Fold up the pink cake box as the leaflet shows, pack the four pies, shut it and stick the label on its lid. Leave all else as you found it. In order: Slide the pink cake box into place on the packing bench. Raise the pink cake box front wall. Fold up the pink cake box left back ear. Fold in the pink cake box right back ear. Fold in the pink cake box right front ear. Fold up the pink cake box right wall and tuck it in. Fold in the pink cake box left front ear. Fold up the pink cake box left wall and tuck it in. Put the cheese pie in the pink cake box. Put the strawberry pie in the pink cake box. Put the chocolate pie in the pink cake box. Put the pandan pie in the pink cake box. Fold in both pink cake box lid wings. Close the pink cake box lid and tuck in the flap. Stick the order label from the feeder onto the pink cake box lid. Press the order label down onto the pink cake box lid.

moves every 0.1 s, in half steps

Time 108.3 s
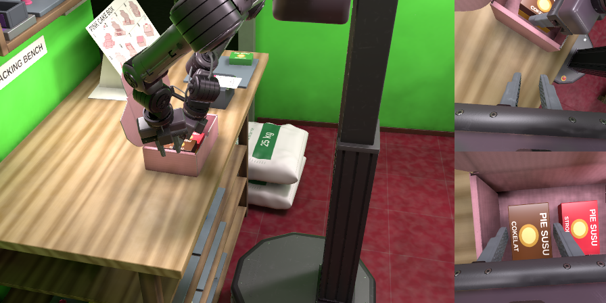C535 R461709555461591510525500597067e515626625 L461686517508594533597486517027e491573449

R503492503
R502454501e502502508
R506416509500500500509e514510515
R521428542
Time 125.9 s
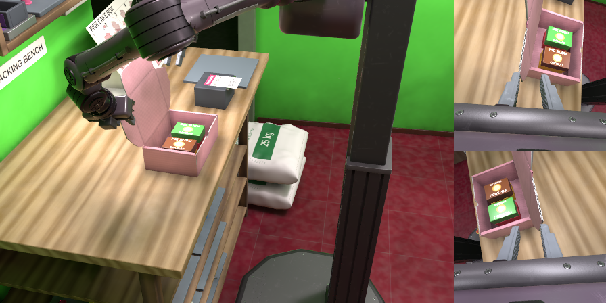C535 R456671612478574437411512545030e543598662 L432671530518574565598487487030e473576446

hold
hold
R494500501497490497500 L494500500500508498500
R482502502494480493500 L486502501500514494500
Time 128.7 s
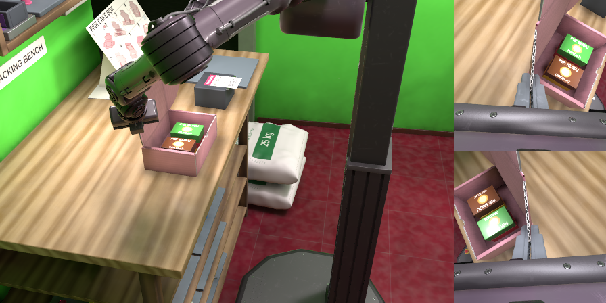C535 R457679602458575449427506568002e552603662 L439679537490575565597494522002e479583440

R517502487504534507500 L521500503500466508500
R515502488502534508500 L521500503502466508500
R515502486502536508500 L520502505502466508500
R515502486502536508500 L518502506502466508500
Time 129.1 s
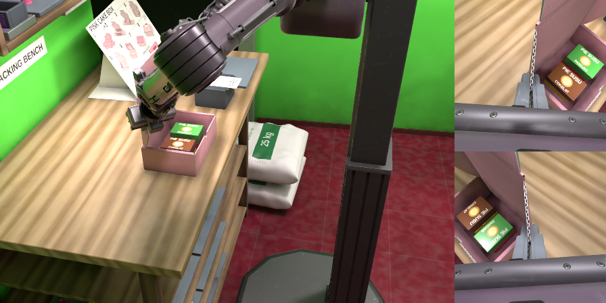C535 R460679600442573464448500585002e561604662 L443680538468574560588500548002e485585436

R515502486500534508500 L520502507504468507500
R513502486500532508500 L518502508504468509500
R513502484500532508500 L518502508504466509500
R512504483500534508500 L518502508504466507500e497532519
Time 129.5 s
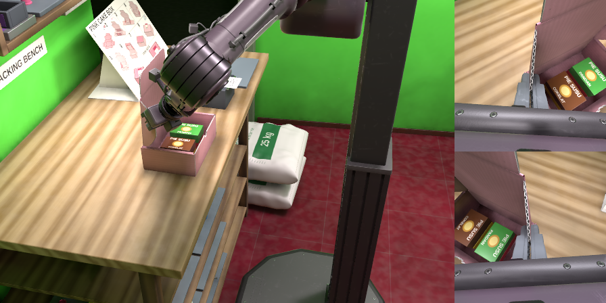C535 R462680597430569482472496596002e567608660 L447680539448569550572504569002e487591436

R510504483498534509500 L517504508506468507500e492536527
R511504485498532509500e503540470 L515504511506468509500
R508504483498532509500e497542464 L515502511506468509500
R508504483496532509500 L515504511506468509500
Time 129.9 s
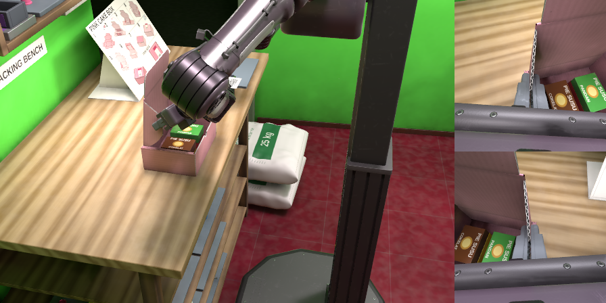C535 R464681594423564501498496600002e568617652 L450681541433564537551504586002e485600443

R506504484496532509500 L513504511508468508500
R506504484496534509500 L513504511508468508500
R504504484494534510500 L511504512508466508500
R505506486495530512500 L511504512508470508500
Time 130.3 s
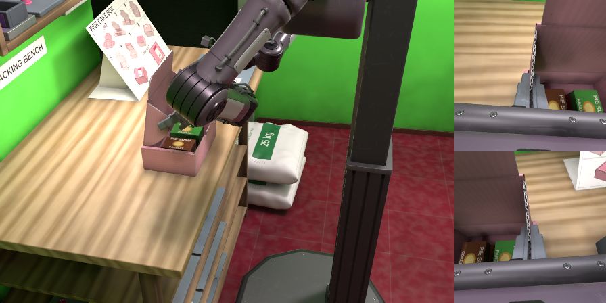C535 R465682590421558520524500597002e566629638 L453682543422558522527501596002e485613457

R510510489501518518500 L514510507510482516500e518550562
R517514494504506526500 L517514502508496525500e557560523
R520516497507498527500 L520516497507502529500e580560496
R517516496508496525500 L519516493505504528500e574544492
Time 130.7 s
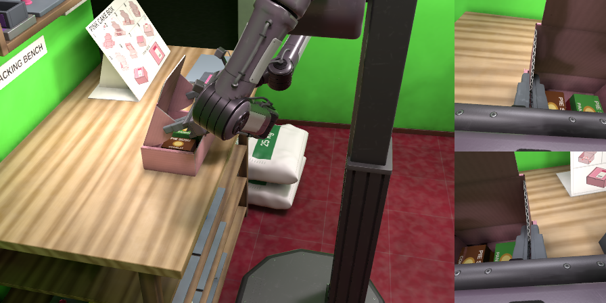C535 R468685589412541525528501596002e568633631 L456686543411541521523499597002e496626465

R514516497508496523500 L513514495504506526500e563532495
R512514497507496519500 L509514496503504522516e553526497
R508508498505498511500 L506508499501502512500e535516499
R504502499501500504500 L504500499e517506496
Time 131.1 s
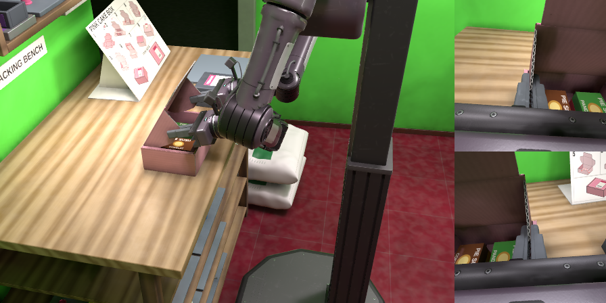C535 R470688589408529524525500597002e568634628 L458688542408529524526501597009e507631464

hold
L502498500500500500500
hold
hold
L502500500
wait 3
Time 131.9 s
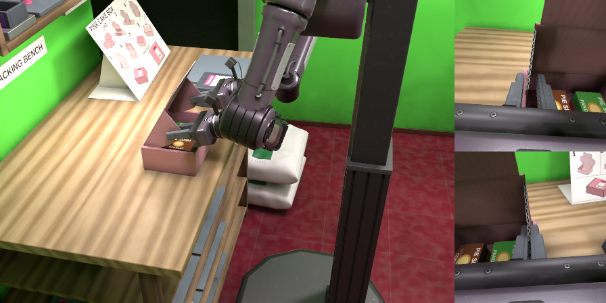C535 R470688589407529524525500597002e568634628 L458688542408530524526501597018e508632464

L544484487e546508478
L576472475e587508453
L557470465498514500500e562482427
L518474465494528500500e515450405
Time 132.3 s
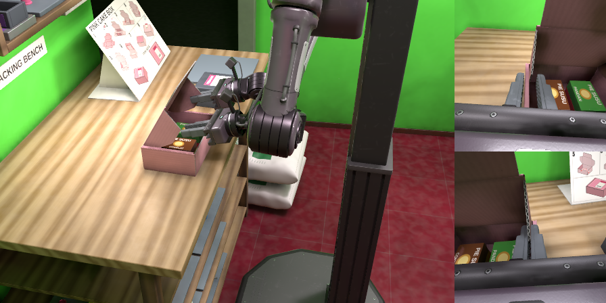C535 R471688589408529524525500597002e568634628 L469683537410531530533502595018e520631454

L495476464493536498500e488432402
L489478466493538498540
L487478472493538498540
L485476483493536496540
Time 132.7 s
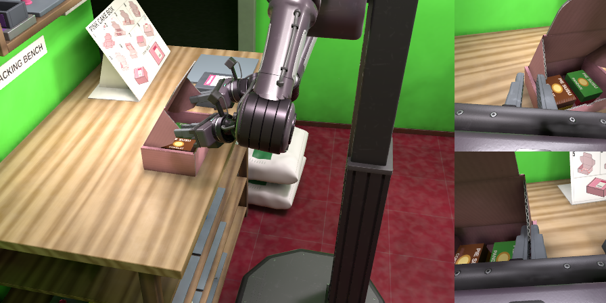C535 R470688589408529524526500597002e568634628 L465678530422535552558506582023e514614435

L480476495495536495540
L472476505495538497533
L468474510493538498500
L466474513491538498500
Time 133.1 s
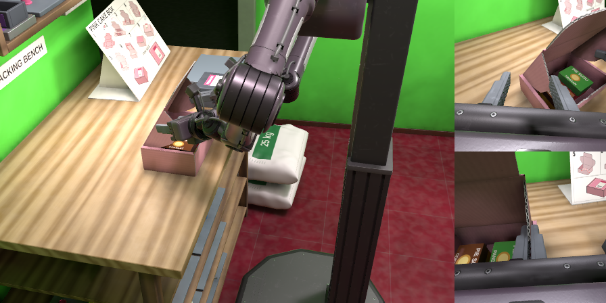C535 R470688589408529524525500597002e568634628 L459673531441540570578508562059e507598426

L466474513493538498500
L466474513493536496500
L466474513493536496500
L468476512493538496500
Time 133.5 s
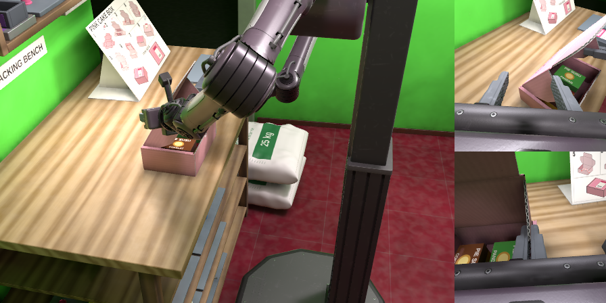C535 R470688589408529524525500597002e568634628 L451667533463545581592508537064e503589424

L469476510491538496500
L472474513491536496500
L482472527493536496500
L495472547493536498500
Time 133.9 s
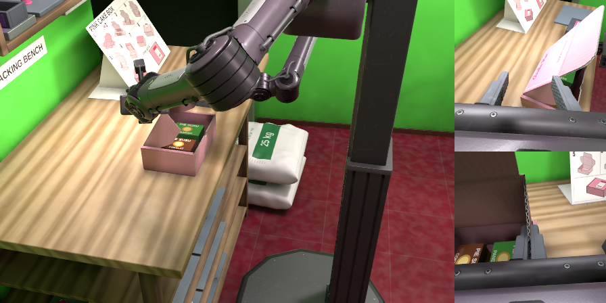C535 R470688589408529524526500597002e568634628 L445661538488550586599507510064e497587427

L510472574493536498500e440514548
L525472593491538496500
L535472596491536496500
L542480586493532496500
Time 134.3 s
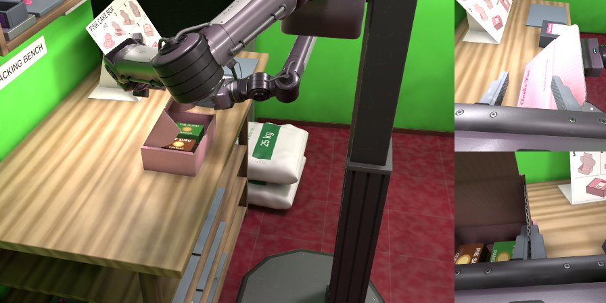C535 R470688589408529524525500597002e568634628 L450656557513555582598504482064e483590439

L561506544495520495500
L575532504496508493500
L561550487496500484500
L535560491494500477500
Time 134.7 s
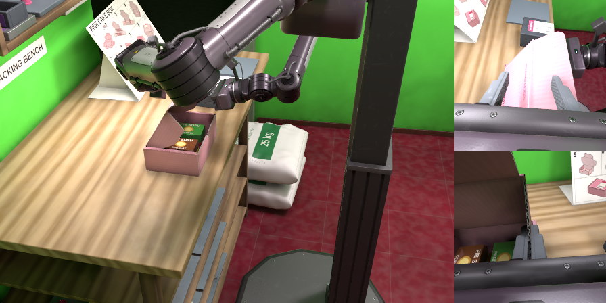C535 R471688588407528523525500597002e569634628 L462663560523556580597494476063e482594443

L514566497493500471500
L500560500491500473486
L498542499496500491500
L501522498501500512500
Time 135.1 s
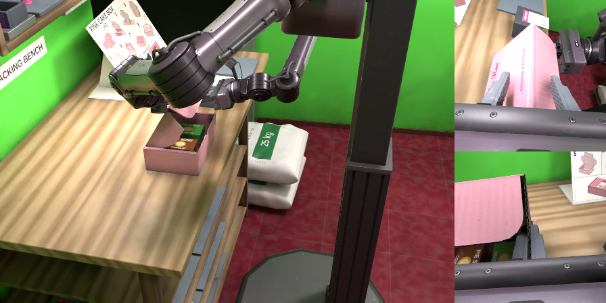C535 R470688589407529524525501597002e568634628 L462672560531554578595481476053e479599449

L505512495503498522500
R503498497500502498516 L503508495503498522500
L501506496501500514500
R502498500
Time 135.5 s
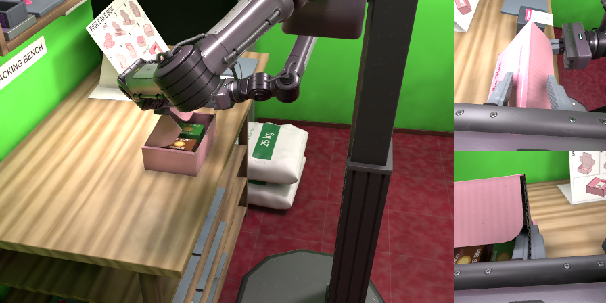C535 R470688589408529525526500597002e568634628 L463673560525556579597493475050e481599447

L498504499
hold
hold
hold
hold
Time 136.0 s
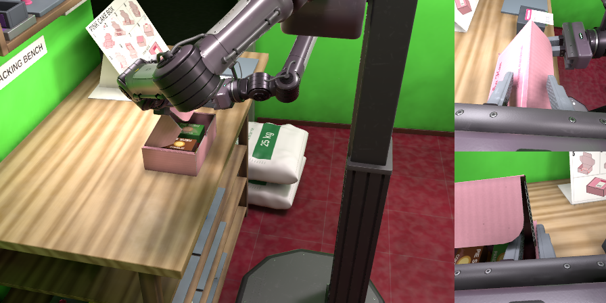C535 R470688589408529525526500597018e568634628 L463673560525556579597493475050e481599447

R547486488e540498496
R583474479500498500500e577492495 Le496494499
R564486492494488500500e557478523
R521504509488478501500
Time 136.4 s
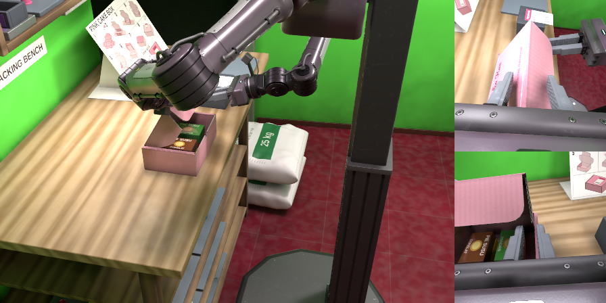C535 R482685587406530518520503598018e579632629 L463673559524556579597493475050e481598447

R499516519487474499500
R497518519487474497500
R501516518485474498500
R504514517485474498500
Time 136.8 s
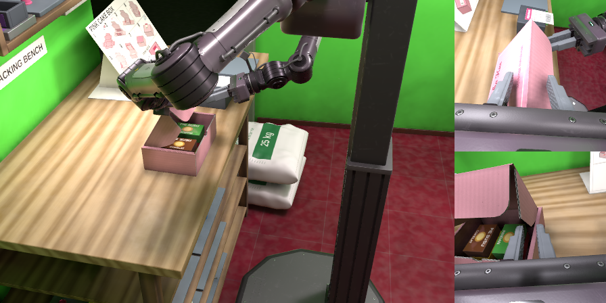C535 R481689591406533496500514599018e579623643 L463673560525556579597493475050e481598447

R506514515487474497500
R500516515487474499500
R470530514492484500500 L500502498500498502500
R443546512
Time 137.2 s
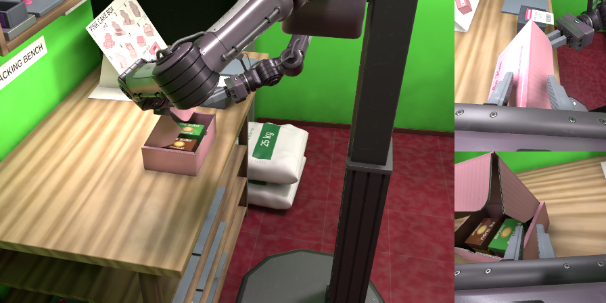C535 R477695594408533479486521597018e576618650 L463673560524556579597493475050e481598446

R453548504 L500504500501498506497
R480542501 L502508500503498512492
R498524500 L510512498505498519493
R510522498 L516518496505498530500
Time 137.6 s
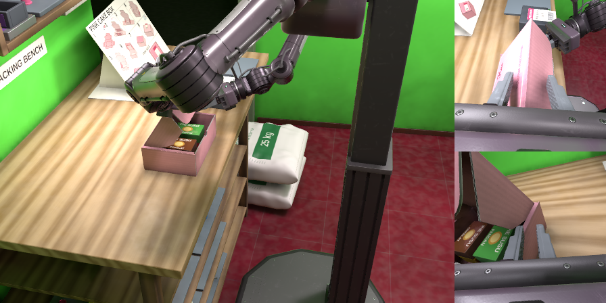C535 R471699595407530480486522597018e572623645 L464675559518556581597505476048e483598445

L513522495506500533500
L513522495508500533494
L513522495508498533500
L511524495508498533500
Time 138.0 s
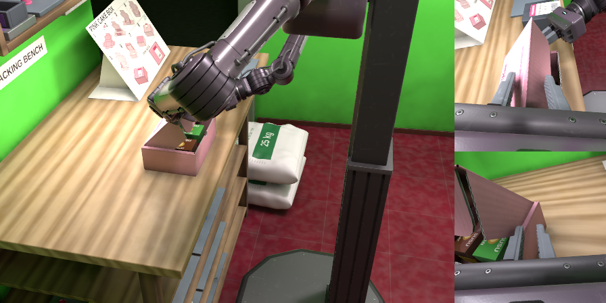C535 R471700595407530480486522597018e572624645 L468679559504554584593530477043e488600441

L509524494509500535500
L509524494509500535504
L513528493506498533500
L513528493506498532510
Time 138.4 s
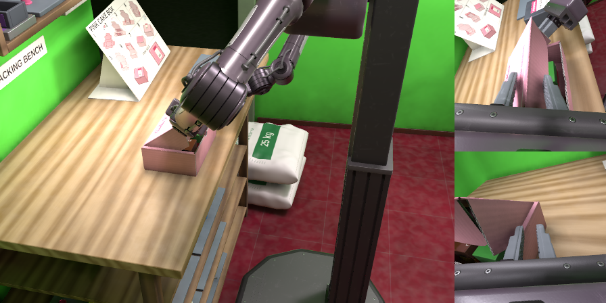C535 R471700595407530480486522596018e572624645 L471684558491548588582554479038e492604440

L515534492507498529504
L516540492506498523506
L513532493501498504500
L511520493496500484523
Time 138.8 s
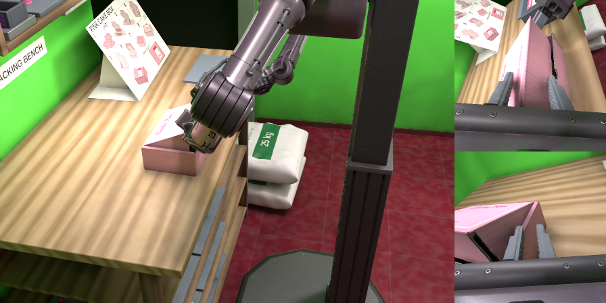C535 R471700595407530480486522596018e572624645 L474691557487544589577561481048e496609441

L515518494492500477500
R511514495 L523524492492500475500
R518492498 L521530493494498477500e492502508
R532468502504498493500 L515536494495498479500
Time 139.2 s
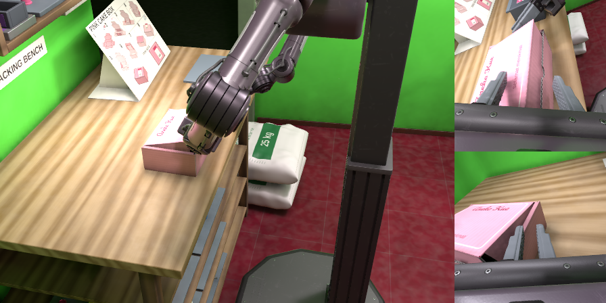C535 R473698595408532479486522597018e572622646 L478697556495549587586546479068e494609442

R555452521e524450547 L512540497493500481500
R573454537502500500508 L508540498494500485500
R570468542509496502500 L506524499
R553480540519492503500 L502504500
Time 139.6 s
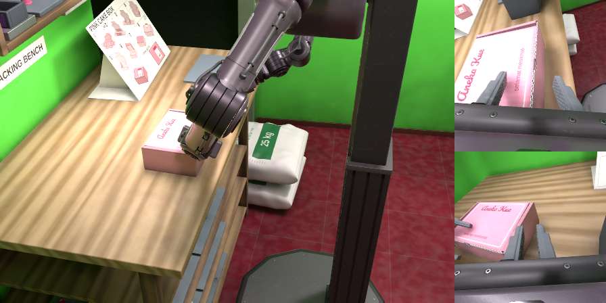C535 R487690603408534479484516597018e579611656 L479703556499551586590538478069e494612445

R537490534528490505500 L500480498497500495500
R526496530533490506500 L493454504495500489460
R522496530533488506500 L465442525490500484460
R522498531533488506500 L445448545480498478460
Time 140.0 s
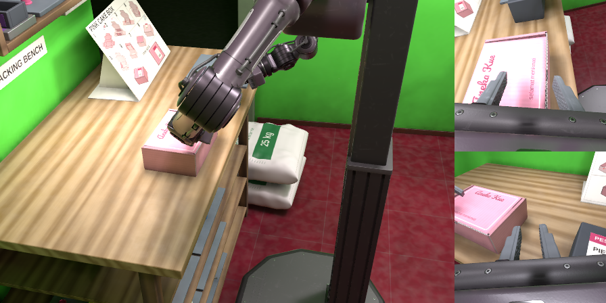C535 R493689610408535480475492597026e580604660 L474694559504557582593528476068e491608444

R523500533534488506500 L436448557478498477500
R523500533534488506500 L434450558477498475500
R523498533533488506500 L432450556475498475460
R523498533532488504500 L439454551478498477460e439474584
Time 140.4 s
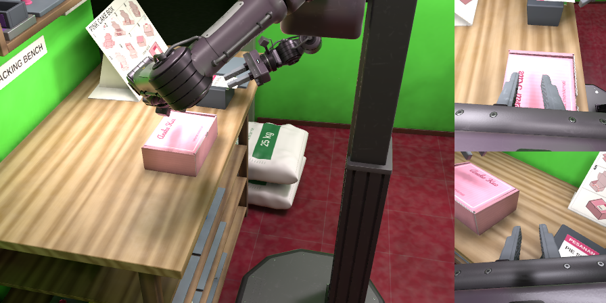C535 R497689618409536480468466588026e581600662 L458683572514569571597505475026e478604457

R524500531534488504500 L464470530486498485467
R524500529534488506500 L491490506
R523498527534488506500
R524496529534488506500
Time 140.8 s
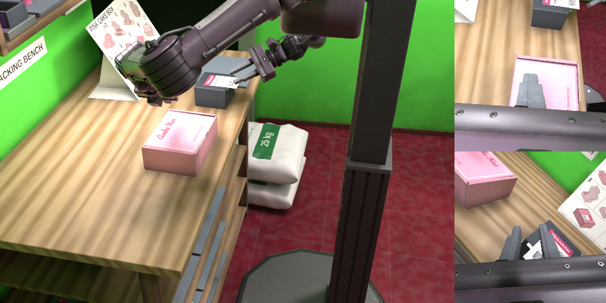C535 R502689625409537481462443573026e582595664 L455680574517571568597500476000e473602464

R522498531533488506500
R521498534533488506500
R520500532534488506500
R520500530534488506500
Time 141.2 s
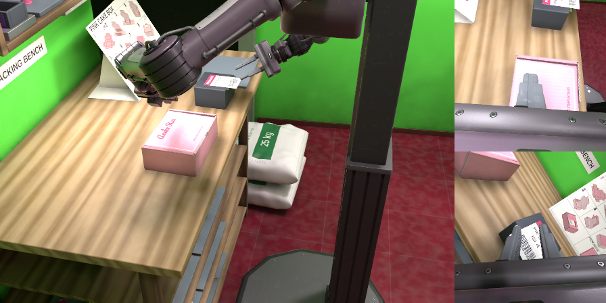C535 R507689633409538482459425552026e583592665 L455681575517571568597500476000e473602464

R522498531532488504500
R524496531532488504500
R522496530534488506500
R522498531534488506500
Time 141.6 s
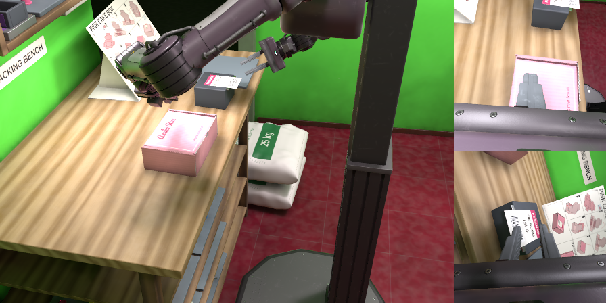C535 R511688640409539484458413527026e583589666 L455681574517571568597500476000e473602464

R522500531533488506500
R520498532533488506500
R522498530534488506500
R521498528532490504500
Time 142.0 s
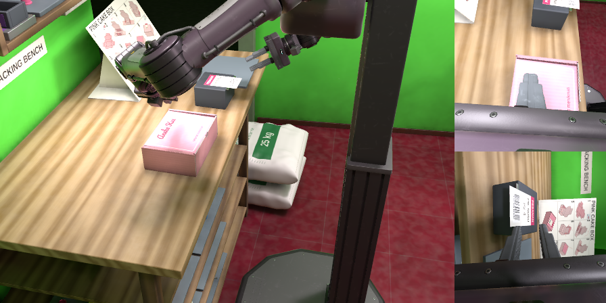C535 R516689648409539485461408500026e584588666 L455681575517571568597500476000e473602464

R513498517519494501500
hold
R501498498
hold
hold
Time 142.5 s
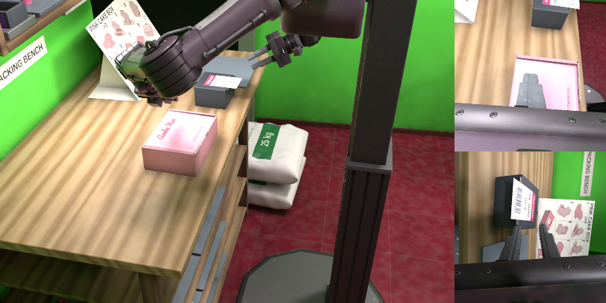C535 R517688649409539485461408494026e584587667 L455681575517571568597500476000e473602464

hold
R501498496 L501500498
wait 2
R500498498
hold
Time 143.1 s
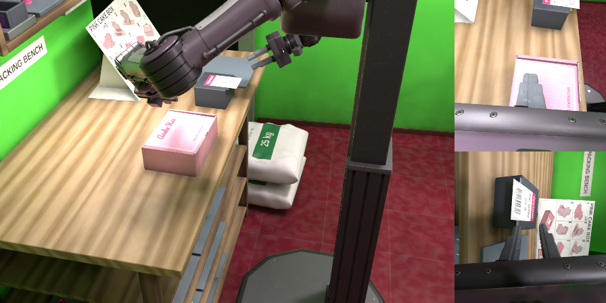C535 R517688649409539485461408494026e584587667 L455681575517571568597500476000e473602464

R501498498500500502500
R497512488499500511500
R489536472496498524500e497592464
R479548458496498532500e498626436
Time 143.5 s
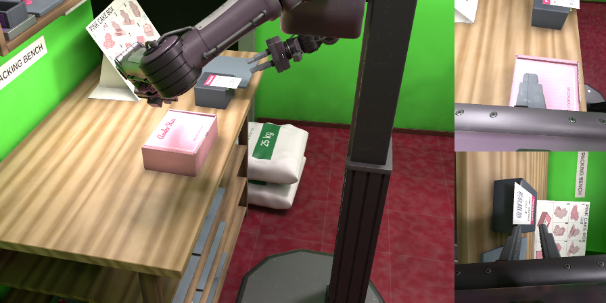C535 R516692647406531484469405496026e584597663 L455681575517571568597500476000e473602464

R470548456496498534500e505628414
R464538464496500526500e508600416
R451522477498500515500e498560445
R456508488500500506500e494528475
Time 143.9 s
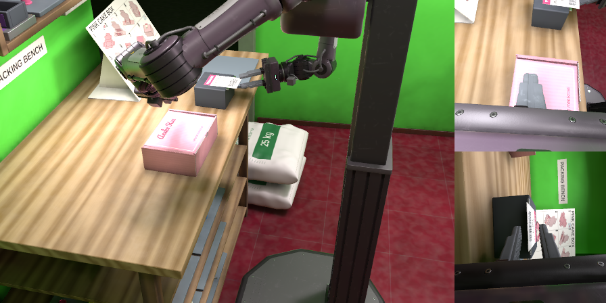C535 R507700639402511483489401499026e584618647 L455681574517571568597500476000e473602464

R478502495500502502500e496510493
R496500499
R502498500500500500500 L501498498
R504498499500500500474
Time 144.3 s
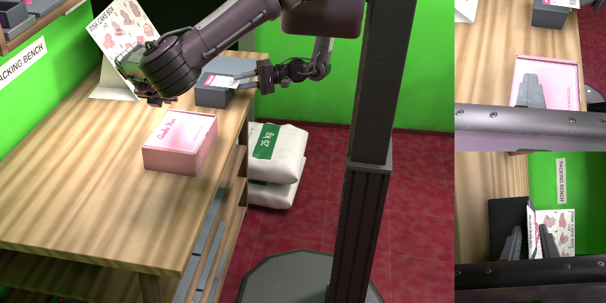C535 R504701639402510483490401499026e584620646 L455681575517571568597500476000e473602464

R501498498
hold
hold
hold
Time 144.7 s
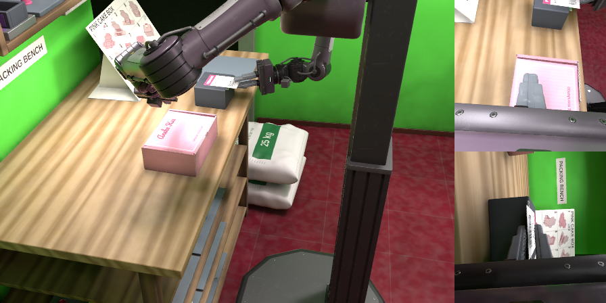C535 R504701639402510483490401499005e584619646 L455681574517571568597500476000e473602464

hold
R501488498
R501464498
R507446494
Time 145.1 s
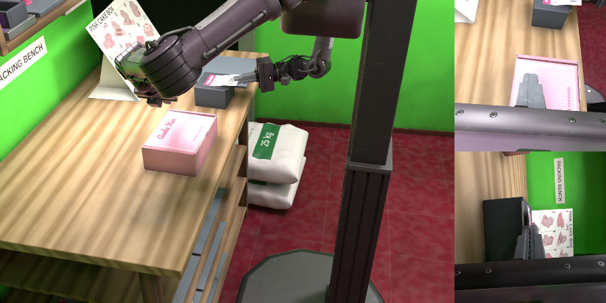C535 R503697639402510483490400499000e585616649 L455681574517571568597500476000e473602464

R516444483
R521446478
R521446476
R516458482
